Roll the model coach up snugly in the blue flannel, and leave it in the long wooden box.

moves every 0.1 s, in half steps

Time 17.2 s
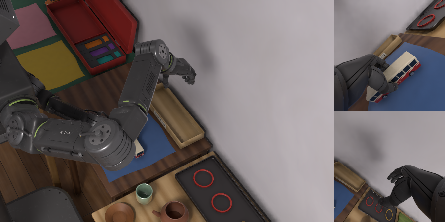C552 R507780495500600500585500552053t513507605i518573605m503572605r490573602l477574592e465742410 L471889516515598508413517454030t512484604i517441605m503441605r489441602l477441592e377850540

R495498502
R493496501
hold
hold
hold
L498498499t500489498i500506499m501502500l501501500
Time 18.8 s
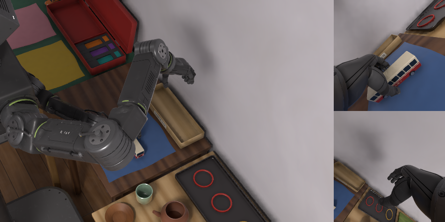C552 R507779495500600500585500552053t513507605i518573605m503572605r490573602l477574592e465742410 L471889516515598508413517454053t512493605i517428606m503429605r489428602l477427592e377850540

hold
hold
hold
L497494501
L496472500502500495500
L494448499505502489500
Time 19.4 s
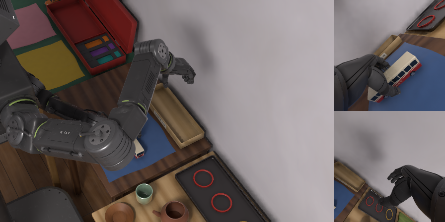C552 R507779495500600500585500552053t513507605i518573605m503572605r490573602l477574592e465742410 L471889516515598508413518454053t512494605i517428606m503428605r489428602l477426592e377850540

L487432501508508486500
L479430504508516488500
L469450506507528494500
L459472508504536502500e471498564
L452490509504544506500e469492574
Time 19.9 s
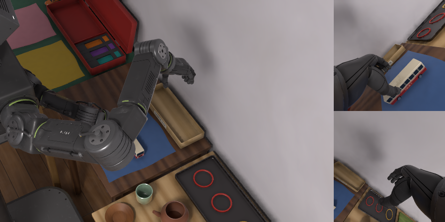C552 R507779495500600500585500552053t513507605i518573605m503572605r490573602l477574592e465742410 L467876517523597510409526467053t512494605i517428606m503428605r489428602l477426592e372851547

L450496508503546508500e469488578
L449498510502548510500
L450498508502548510500
L449498510500548509500
L449498510500548509500
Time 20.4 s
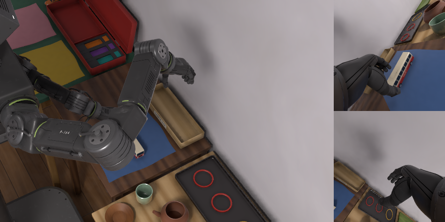C552 R507779495500600500585500552053t513507605i518573605m503572605r490573602l477574592e465742410 L457876518520598505402520500053t512494605i517428606m503428605r489428602l477426592e366848563

L449498510502548510500
L450500508501548512500
L450500508502548510500
L450498508500548509500
L449498510500548509500
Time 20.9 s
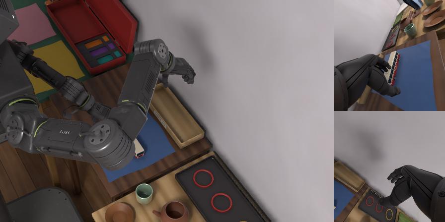C552 R507779495500600500585500552053t513507605i518573605m503572605r490573602l477574592e465742410 L446876520515599501407514533053t512494605i517428606m503428605r489428602l477426592e362841577

L451498511501546512500
L452500509501546512500
L452498509502548510500
L450498508502548510500
L450498508502548510500
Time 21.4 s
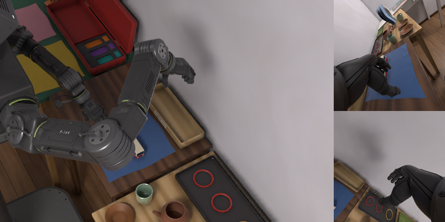C552 R507779495500600500585500552053t513507605i518573605m503572605r490573602l477574592e465742410 L436875521508600499423507563053t512494605i517428606m503428605r489428602l477426592e361831589

L453498507500544509500
L457498507500540509500
L466498507500532509500
L473500506501526507500
L483500503500516504500
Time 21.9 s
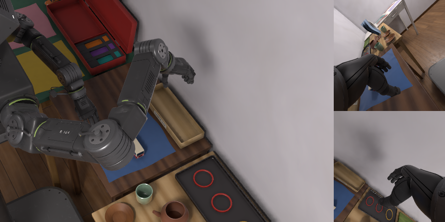C552 R507779495500600500585500552053t513507605i518573605m503572605r490573602l477574592e465742410 L429875523503600498441503581053t512494605i517428606m503428605r489428602l477426592e362824595

hold
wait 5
L498500499
hold
hold
R495500502502500501500
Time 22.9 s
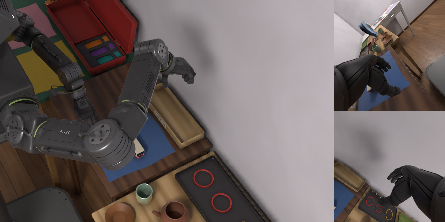C552 R507779495500600500585500552053t513507605i518573605m503572605r490573602l477574592e465742410 L427876523501600498445502583053t512494605i517428606m503428605r489428602l477426592e362823595

R488508508504500506500
R475522522512498518500
R457536538520498533500
R436548555532500551500
R415554567539504570500
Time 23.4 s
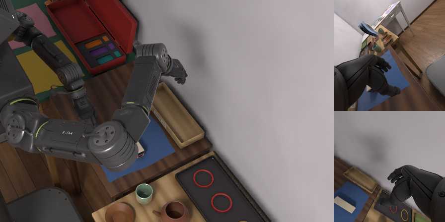C552 R500785501484598510584509554053t513507605i518573605m503572605r490573602l477574592e467745411 L427876523501600498445502583053t512494605i517428606m503428605r489428602l477426592e362823595

R398552577548510587500
R388540583554518605500
R388522583559528623500
R400502580558542640500
R430486574555556656500
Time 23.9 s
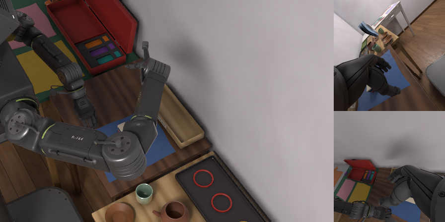C552 R475790521425541551566554553053t513507605i518573605m503572605r490573602l477574592e473757412 L427876523501600498445502583053t512494605i517428606m503428605r489428602l477426592e362823595

R472478562546568670500
R519488546535580680500
R565516527523590688500
R599560505509596695500 L498500499
R615612479497600698500
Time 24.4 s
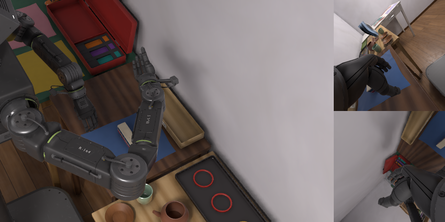C552 R485790530483451586493587548053t513507605i518573605m503572605r490573602l477574592e475777410 L427876523501600498445502583053t512494605i517428606m503428605r489428602l477426592e362823595

R607666452484600697500
R580712424470598693500
R535742402461594689500e464566462
R484750383454588681500e461558460
R434742374448580670500e460552462
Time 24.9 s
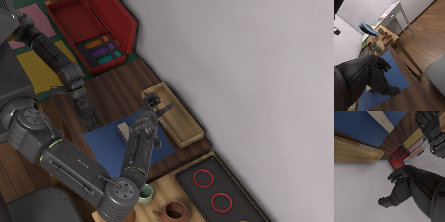C552 R499837512573521565433540563053t513507605i518573605m503572605r490573602l477574592e469794402 L427876523501600498445502583053t512494605i517428606m503428605r489428602l477426592e362823595

R391712372445570657500e462538463
R365674376446560645500e465528467
R351632387449550628500e467522470
R353594399454542613500e472514474
R365562415459532596500e476512480
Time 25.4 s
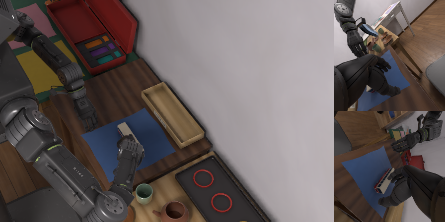C552 R474870488537590522441505580053t513507605i518573605m503572605r490573602l477574592e461800394 L427876523501600498445502583053t512494605i517428606m503428605r489428602l477426592e362823595

R387538434466524577500e481512485
R414520453475516557500
R443510470484510536500
R470502484491506520500
R487500494
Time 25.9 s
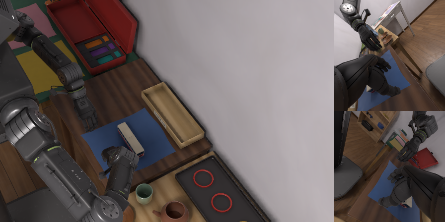C552 R455875478499600502451498587053t513507605i518573605m503572605r490573602l477574592e458801392 L427876523501600498445502583053t512494605i517428606m503428605r489428602l477426592e363824595

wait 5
R500500500
hold
hold
hold
R495514502501500498500 L499514497501500498500e503502497
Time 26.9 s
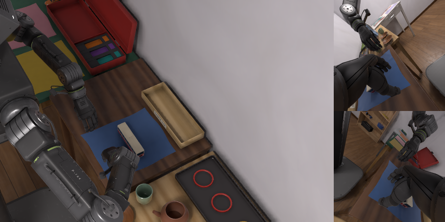C552 R455876478499600502451498587053t513507605i518573605m503572605r490573602l477574592e458801392 L427876523501600498445502583053t512494605i517428606m503428605r489428602l477426592e363824595

R493530506502500495500 L500532496502500495500e503508493
R490552508503500493500 L501552492505500494500e500520485
R490564508504500491500 L501564487506500492500
R490568508504500491500 L500568489506500492500
R491564505503500493500 L499566493
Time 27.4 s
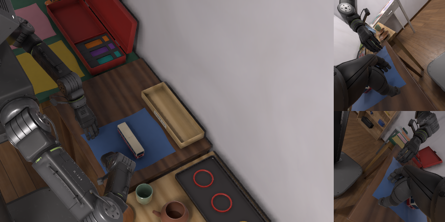C552 R454886479503600504451498587053t513507605i518573605m503572605r490573602l477574592e458807394 L428886521505600501445502583053t512494605i517428606m503428605r489428602l477426592e362828592

R492552503 L500552496
R496540500 L498540499502500496500
R498524499501500498500 L498524499
hold
hold
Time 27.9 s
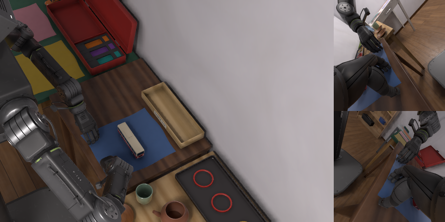C552 R453893479506600505451499587053t512506604i518573605m503572605r490573602l477574592e457811396 L428893521507600503445502584054t511494604i517427606m503428605r489428602l477426592e362830589

R500510500i500499500
Lt502499500i501501499
hold
Rt501505500i500495500m500495500r500495500l500494500 L500510500t501494500i500504500m500505500r500505500l500503500
R499508502 L501508498i500506500
R498506505m500495500r500495500l500495500 L502506496m500505500r500505500l500503499
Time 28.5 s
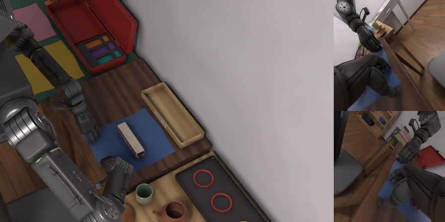C552 R453893480506600505451499587052t512506604i518572605m503568605r490569602l477569592e457811396 L428893521507600503445501583052t512495604i518428605m503432605r489431602l477429592e362831589

R497506507t500506500i500495500m500495500r500495500l500495500 L504506495m500505500r500505500l500503499
R495506506i500495500m500495500r500495500l500495500 L504506495i500506500m500505500r500505500l500504500
R495506506t500502500i500495500m500495500r500495500l500495500 L502506495m500505500r500505500l500505500
R495506506i500495500m500495500r500495500l500495500 L502506495i500505500m500505500r500506500l500506500
R495506506i500495500m500495500r500495500l500495500 L502506495t501498500i500505500m500505500r500506500
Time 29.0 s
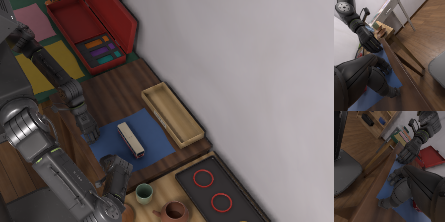C552 R453893481505600505451498587048t512504604i518567605m503561605r490561602l477561592e457812397 L429893519507600503445502584047t511495604i518434605m503439605r489439602l477436592e363831588

R495506506i500495501m500495500r500495500l500495500 L502506495m500505500r500506500l500505500
R496506505i500495501m500495500r500495500l500495500 L502506495i500505500m500505500r500506500l500505500
R496506505i500495500m500494499r500495500l500495500 L502506495m500505500r500506500l500505500
R496506505i500494500m500494500r500495500l500495500 L502506495i500504501m500505500r500506500l500505500
R498506505t501501500i500494500m500495500r500494500l500495500 L502506495m500505500r500506500l500505500
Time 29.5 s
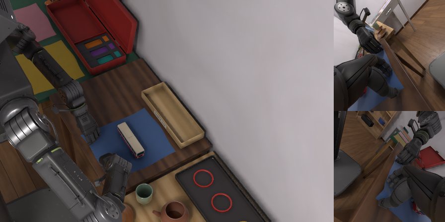C552 R452893482505600506451498587039t512505604i518560605m503552605r490554602l477553592e457812398 L430893518507600502445502584041t511496604i517439605m503447605r489449602l477443592e364832588

R498506505m500495500r500494500l500495500 L504506495i500504500m500505500r500506500l500505500
R498506504i500494500m500495500r500494500l500495500 L504508495i500505500m500505500r500506500l500505500
R497506503i500494500m500495500r500494500l500495500 L504506495m500505500r500506500l500505500
R497506503i500494500m500495500r500494500l501495500 L502506495i500504501m500505500r500506499l500505500
R497508503i500494500m500495500r500494500l501494500 L502506496i500504500m500505499r501506499l500505500
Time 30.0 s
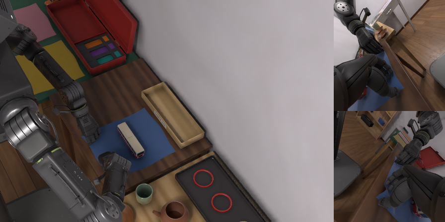C552 R451893484505600506451497587031t513506604i518554606m503545605r490545603l476546592e457813398 L431893517507600502445502584033t512495604i517445605m503454605r489457603l477451592e365832587

R498508504i500493500m500495500r500494499l500494500 L502508496i500504500m500506499l500505500
R498508504i500493500m500495500 L502508496i500505500m500505500l500505500
R498508504i500492499 L504508495m500504500r500501500l500505500
R497508503i500492499r500499500 L504508495i500505500l500504500
Ri500492498 Li500505500
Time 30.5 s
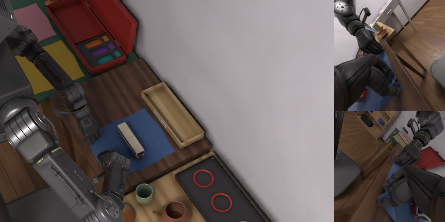C552 R450892485505600506451497587023t513506604i518546606m503538606r489538602l476540592e457814399 L432893515508600502445503584025t512494604i517452605m503462605r490462602l477459592e366833586

Rt500505501i500495499 Li500504500
Rt500519499i499493497m500497498 L499508502i500505500
Rt501529495i498488495m501494497 Li500505499
Rt503535491i498483492m501493496 Li500506498
Rt503529491i499487494 Lt501481499m501502499
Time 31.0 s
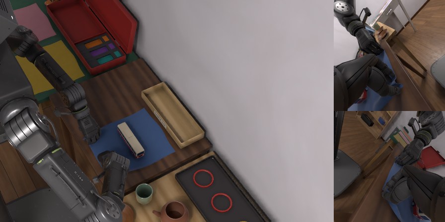C552 R450893485505600505451498587000t512524603i516536603m504534604r489538602l476540592e457814399 L432893515508600502445503584021t512493604i517458605m503462605r490462602l477460592e366833585

Lt502471496i499510496m501505498
R497504503t503522492 Lt503463491i499514493m501507496
Rt503522492i498489494 Lt503469491i499513494
hold
Lt503477492i499511495
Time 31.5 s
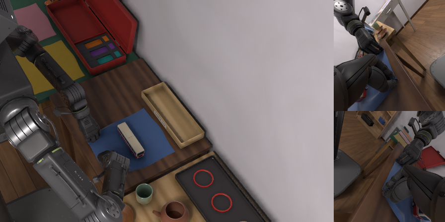C552 R450893485505600505451498587000t513527603i518536603m504535604r489538602l476540592e457814399 L432893515507600503445502584000t512476603i517464603m504466603r490462602l477460592e366833585

Lt503476491i499511494
Lt503475491
R497502501 L497502501
R493486497 L493488497
R486470492 L485472493
R474460484 L473460488
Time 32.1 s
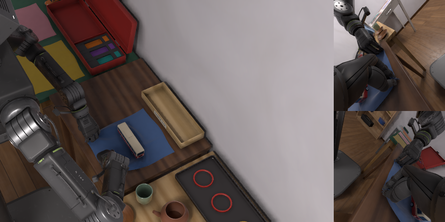C552 R450891485505600505451498587000t513527603i518537604m504535604r489538602l476540592e457813398 L431891515507600503445502584000t513474604i517463603m504465603r490462602l477460592e366833586

R465460476t502521491 L462460483t503476490
R469472482 L467472485
hold
R493496497
hold
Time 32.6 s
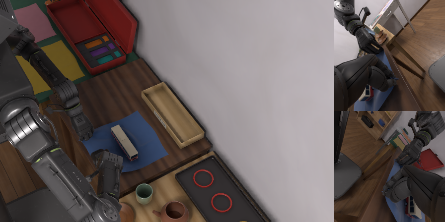C552 R445886482505600505451498587000t513527603i518537604m504535604r489538602l476540592e456809395 L426886513507600502445502584000t513474604i517463603m504465603r490462602l477460592e363833587

hold
hold
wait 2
R498500499
hold
hold
